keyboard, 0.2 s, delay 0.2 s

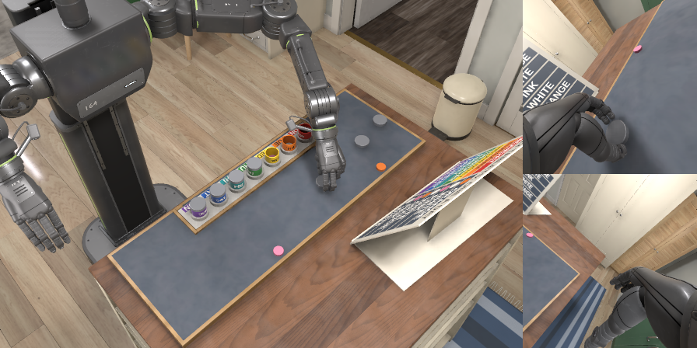R -411 795 532, 0 100 0, 67 0 -74, 81, tips 13 -10 103, 18 89 104, 3 90 105, -11 90 102, -24 88 86. L 127 1066 835, 0 100 0, -25 0 97, 42, tips 13 -12 104, 20 -66 105, 5 -66 105, -8 -34 55, -18 -33 50. Camera 1106, -2 78 63, 100 3 0

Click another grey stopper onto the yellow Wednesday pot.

L> a1 r1 w1 x21 thumb 0 1 0 middle 0 -1 0
